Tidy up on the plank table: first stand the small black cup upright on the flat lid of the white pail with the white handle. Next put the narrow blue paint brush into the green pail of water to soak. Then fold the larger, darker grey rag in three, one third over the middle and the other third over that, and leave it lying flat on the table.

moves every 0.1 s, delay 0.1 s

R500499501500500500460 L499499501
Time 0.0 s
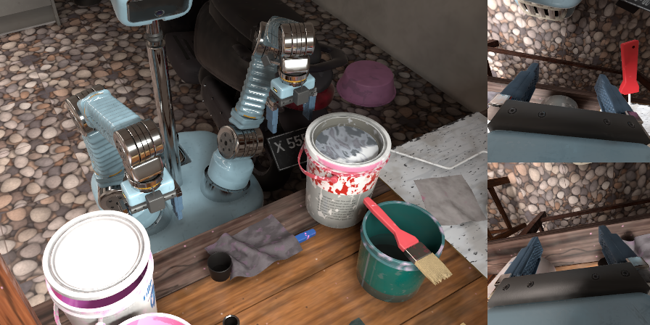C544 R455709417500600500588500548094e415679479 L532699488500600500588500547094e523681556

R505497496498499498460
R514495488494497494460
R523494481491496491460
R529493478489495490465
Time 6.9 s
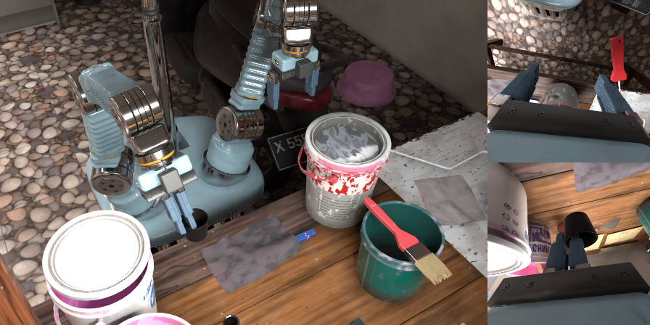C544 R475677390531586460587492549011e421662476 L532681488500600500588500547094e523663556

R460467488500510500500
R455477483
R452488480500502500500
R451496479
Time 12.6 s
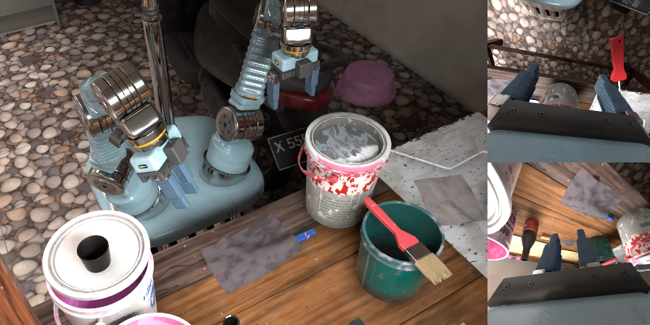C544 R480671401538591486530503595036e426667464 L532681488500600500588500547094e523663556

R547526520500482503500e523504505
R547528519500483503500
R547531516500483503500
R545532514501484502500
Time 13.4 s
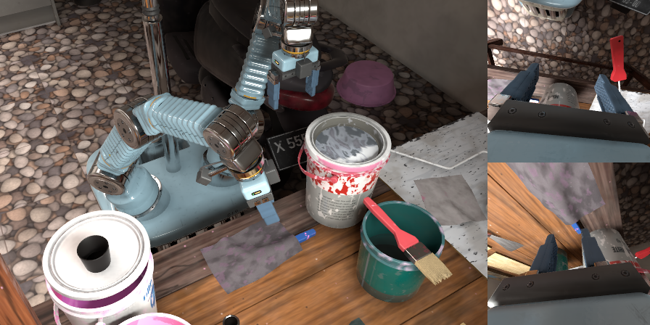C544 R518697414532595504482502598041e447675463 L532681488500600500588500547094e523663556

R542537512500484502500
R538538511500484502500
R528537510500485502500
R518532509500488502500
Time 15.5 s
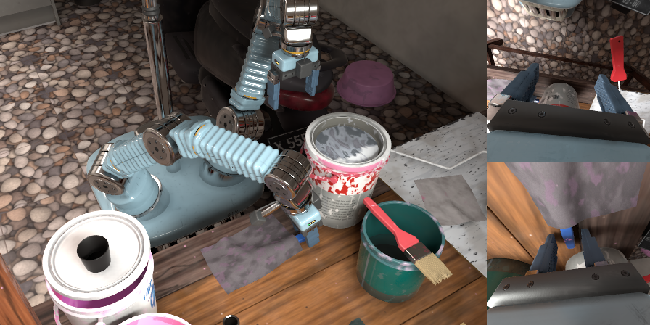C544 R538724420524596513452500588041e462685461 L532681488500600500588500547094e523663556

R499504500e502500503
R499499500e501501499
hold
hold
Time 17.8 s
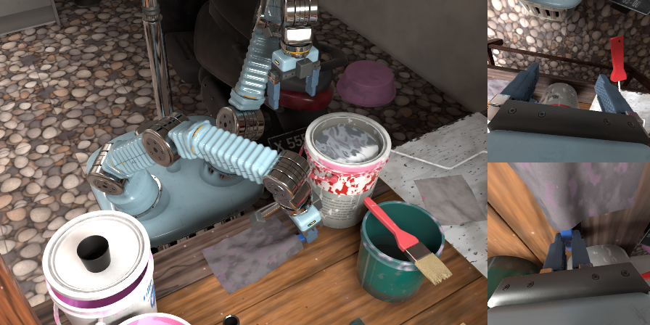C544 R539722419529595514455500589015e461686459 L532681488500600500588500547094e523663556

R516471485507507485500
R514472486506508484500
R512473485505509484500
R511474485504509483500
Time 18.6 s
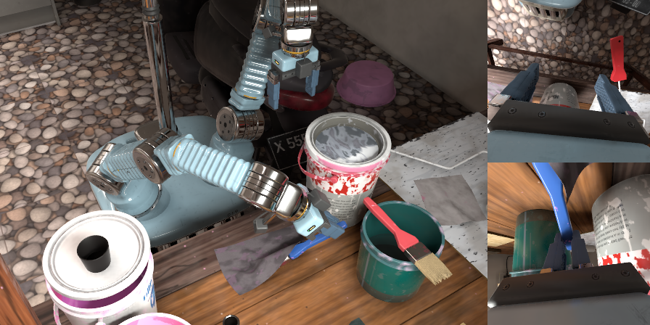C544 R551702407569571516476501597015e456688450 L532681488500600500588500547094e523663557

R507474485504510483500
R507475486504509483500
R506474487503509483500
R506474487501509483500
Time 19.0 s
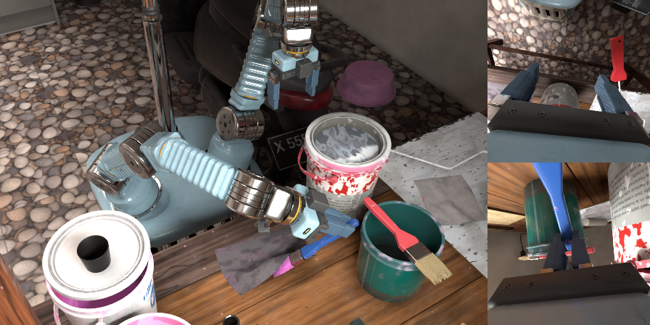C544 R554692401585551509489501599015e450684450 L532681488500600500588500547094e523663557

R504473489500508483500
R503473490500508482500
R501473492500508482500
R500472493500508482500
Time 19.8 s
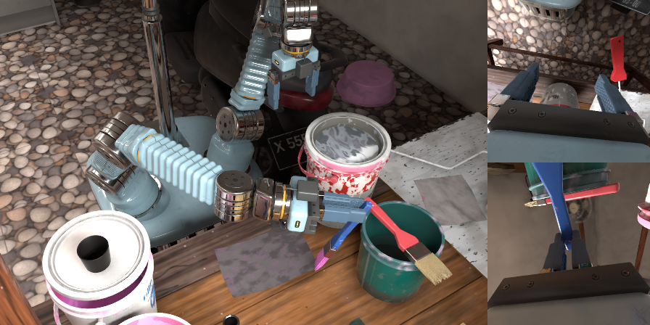C544 R556670393599505490510500599015e436677450 L532681488500600500588500547094e523663556

R482442502498500480500
R482442502498500480500
R491448501498500481500
R506456500498500482500
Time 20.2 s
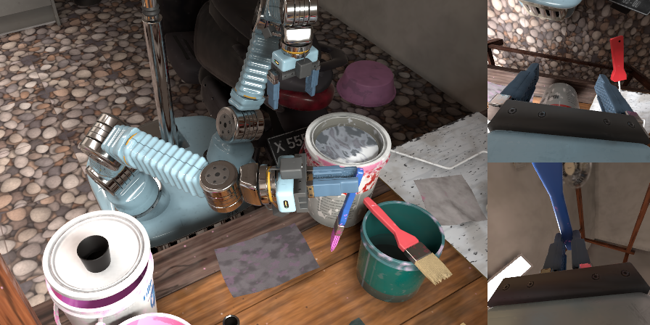C544 R550648394597479489511500599015e431677448 L532681488500600500588500547094e523663556

R521472499499500486500
R529486498499500490500
R525494499499500494500
R514499500
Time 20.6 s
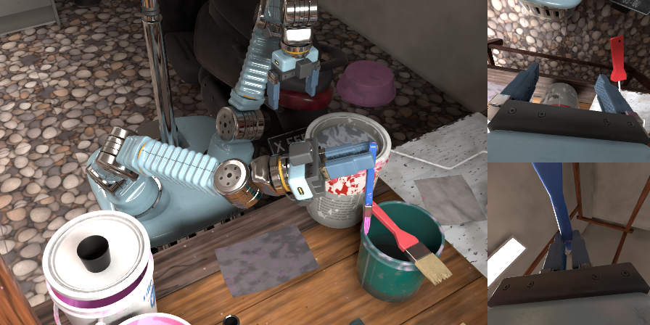C544 R555636393591460490511500599015e441684445 L532681488500600500588500547094e523663556

hold
hold
R499499501
R499500501
R500509501
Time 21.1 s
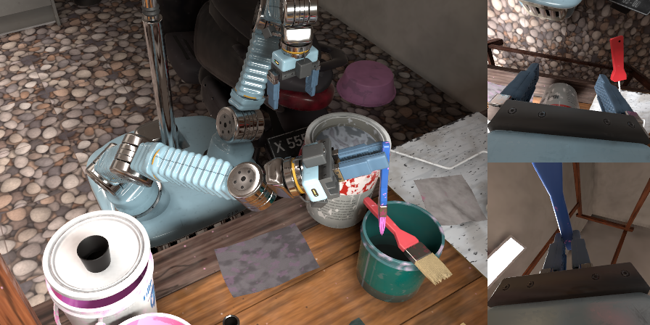C544 R559636393590458490511500599015e446686444 L532681488500600500588500547094e523663556

R501519502
R502527502e490500494
R503530501e493502494
R504532500
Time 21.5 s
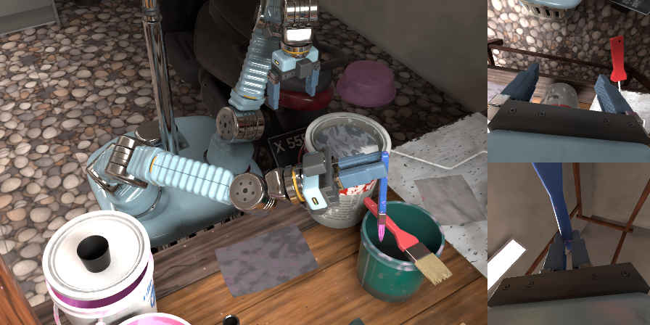C544 R560643393590458490511500599015e442686442 L532681488500600500588500547094e523663556

R505533500
R505535501
R505537500
R505539500
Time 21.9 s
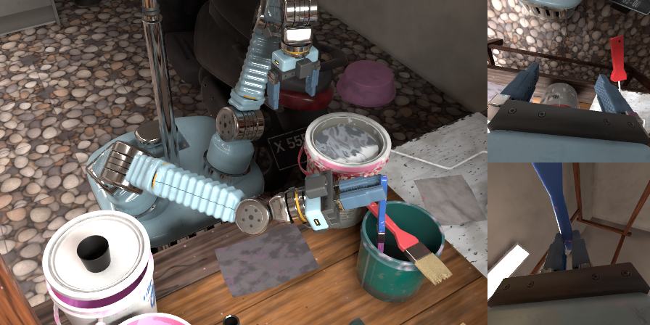C544 R562657393590458490511500599015e440688440 L532681488500600500588500547094e523663556

R505539500
R505535500
R504528500500500500521
R502516500
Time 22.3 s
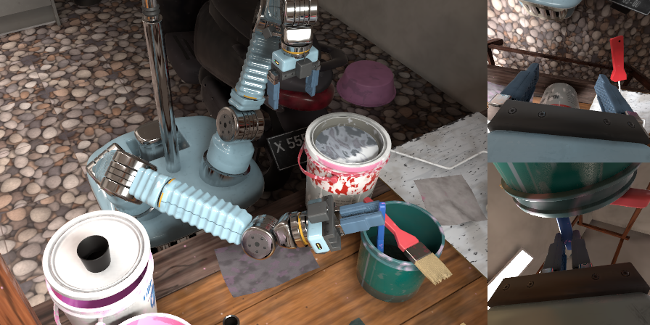C544 R564673392590458490511500599015e441692436 L532681488500600500588500547094e523663556

hold
hold
hold
hold
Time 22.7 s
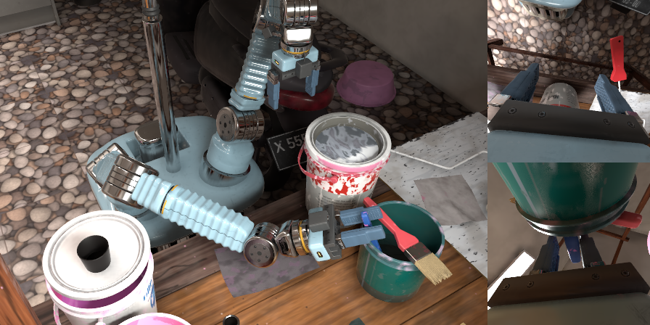C544 R565677392590458490511500599036e442693435 L532681488500600500588500547094e523663556

hold
hold
R486497502501500505500
R473496503502501511492
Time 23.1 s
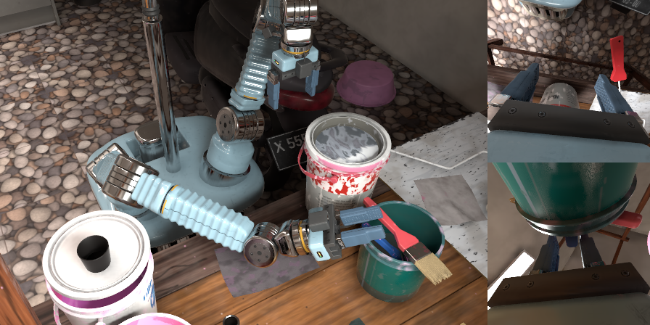C544 R565677392590458490511500599036e442693435 L532681488500600500588500547094e523663556

R467499503503502518500
R470507502504503523492
R472512501505504526492
R472513502505504527500
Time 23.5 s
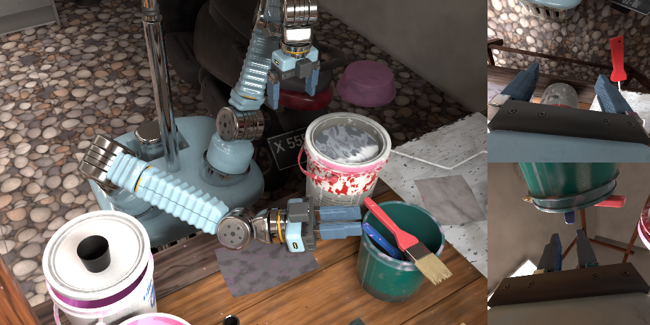C544 R554678393597479486514498599027e428682441 L532681488500600500588500548094e523663556

R472514501505504527500
R471514501505504527500
R470515501505504528500
R468516501505505528500
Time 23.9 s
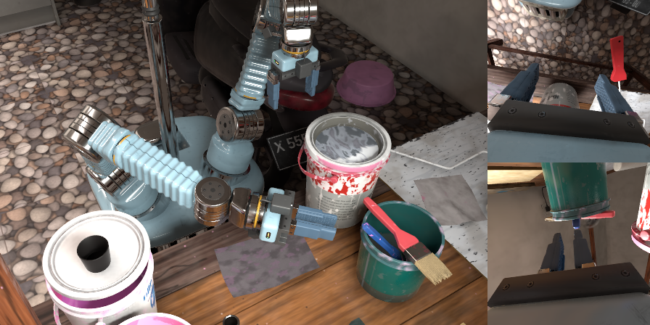C544 R543684393597516481520498598020e422672453 L532681488500600500588500547094e523663556

R467518501506505528500
R468518502507506527500
R469518501510510524500
R471517501512514520500
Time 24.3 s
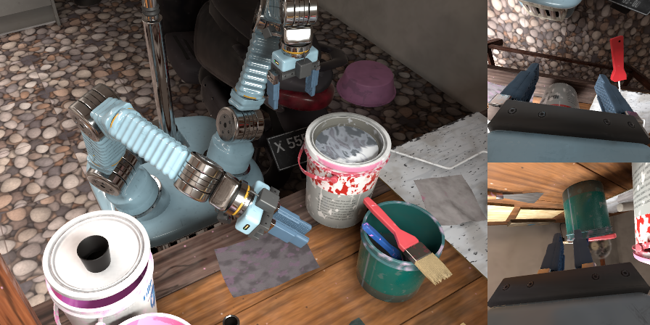C544 R530691394582552477528499596020e425668463 L532681488500600500588500547094e523663556

R472517502514517518500
R472517503515518517500e516499510
R472518504515518517500
R472518504515518516500
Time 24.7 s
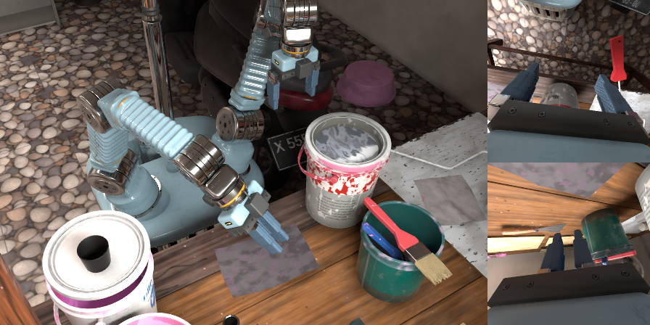C544 R519698394561574473549491587020e429666468 L532681488500600500588500547094e523663556

R472520504515518516500
R472519505515517516500
R472519506515517517500
R472519506515518517500
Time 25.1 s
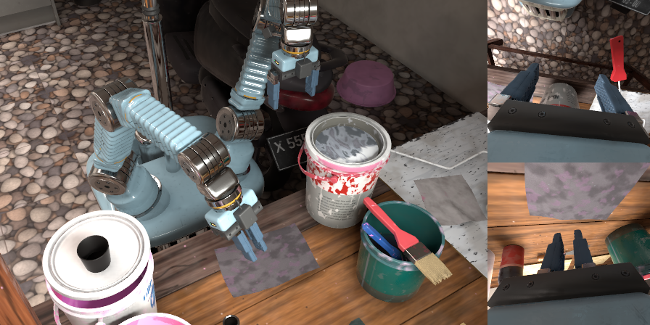C544 R507705395537590477571488569020e435667468 L532681488500600500588500547094e523663556

R476523505515518516500
R480527506515517516500
R486532505514516515500
R492531504511513512500
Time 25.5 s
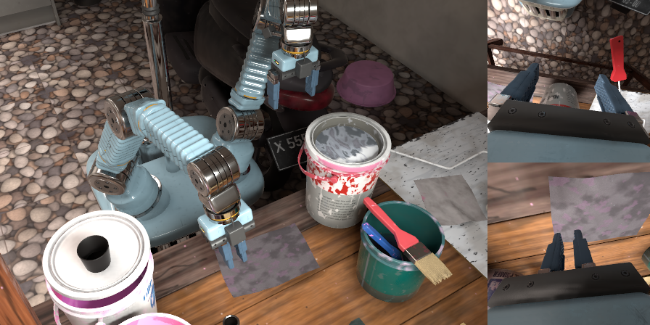C544 R497714396512599490588494547020e443672465 L532681488500600500588500547094e523663556

R497520503507508507500
R499507502
hold
hold
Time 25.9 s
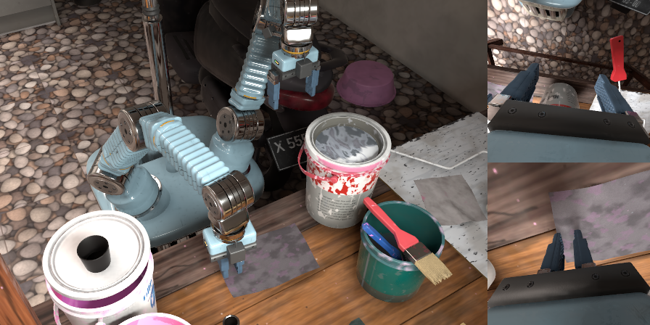C544 R495723397500600500594500535020e449676461 L532681488500600500588500547094e523663556

hold
hold
hold
R499500501
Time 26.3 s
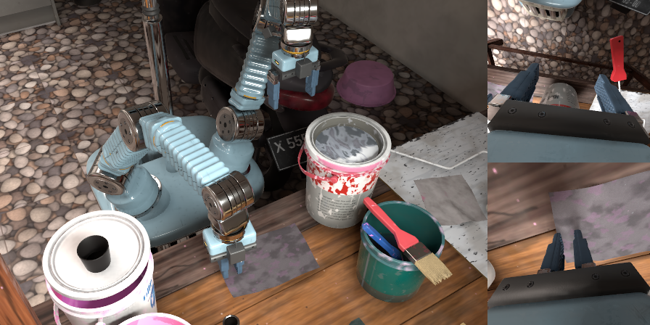C544 R495723397500600500594500535020e449676461 L532681488500600500588500547094e523663556

R499502501499500500500
R500503501
R500503500
R499504500
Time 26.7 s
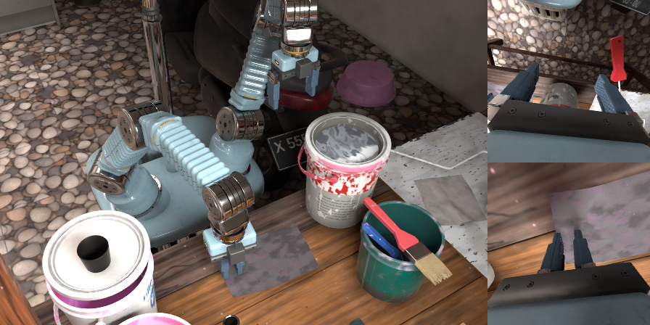C544 R495724397500600500594500535020e448676462 L532681488500600500588500547094e523663556

R499504500
R499499500
hold
R499499501
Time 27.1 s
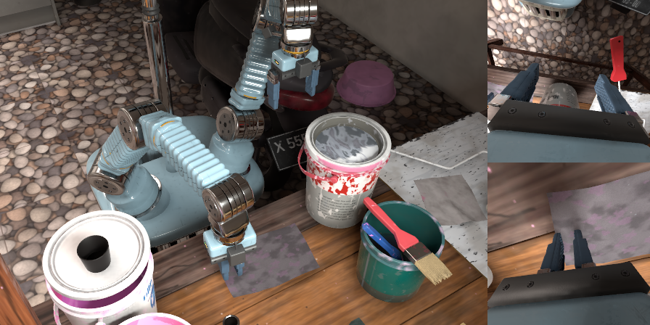C544 R495725397500600500594500535020e448676462 L532681488500600500588500547094e523663556

hold
hold
hold
R499499500500500500497
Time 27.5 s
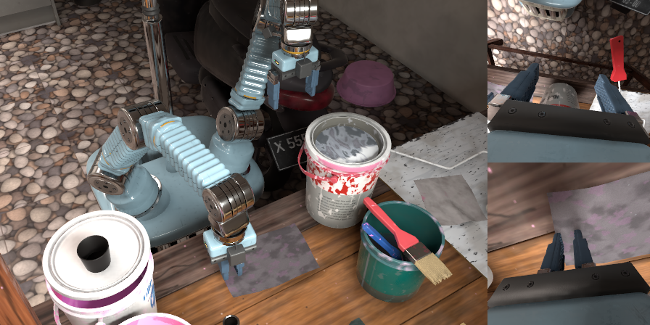C544 R495725397500600500594500535020e448676462 L532681488500600500588500547094e523663556

hold
R499499501500500500497
hold
R499499500500500500497
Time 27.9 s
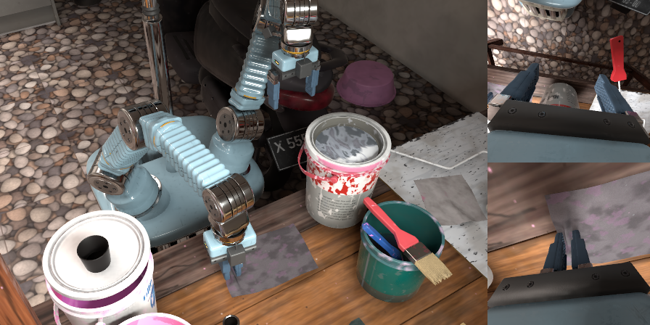C544 R495725397500600500594500535014e448676462 L532681488500600500588500547094e523663556

R500499500
R500499500500500500497
hold
R499499501500500500497
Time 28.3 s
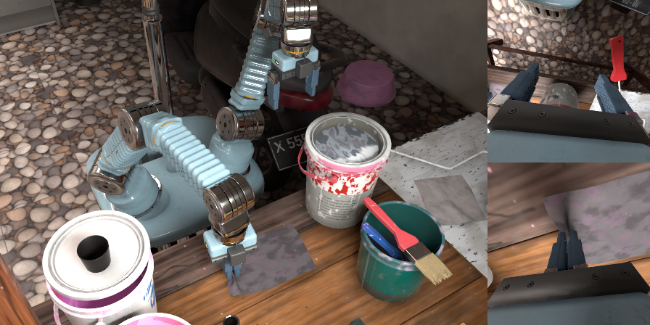C544 R496725397500600500594500535007e448676462 L532681488500600500588500547094e523663556

hold
R499498501
R502491502
R507481504
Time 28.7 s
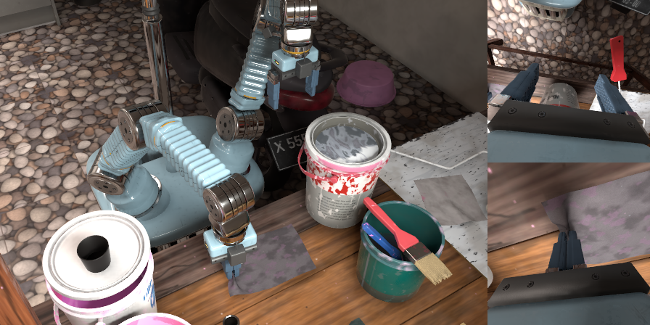C544 R496725397500600500594500535005e448676462 L532681488500600500588500547094e523663556

R515475507500500500507
R523475510
R529487513500500500507
R531504514
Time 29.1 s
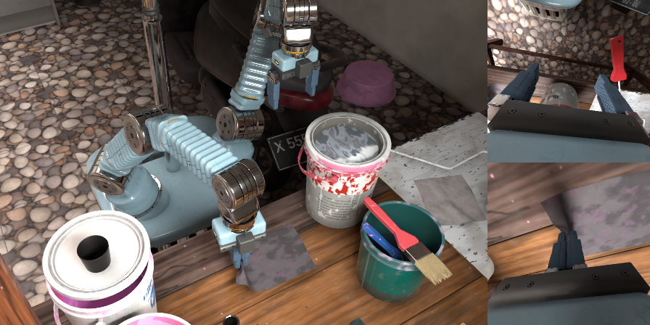C544 R501717400500600500594500535005e453679460 L532681488500600500588500547094e523663556

R526517512
R516521508
R507515505
R502507502
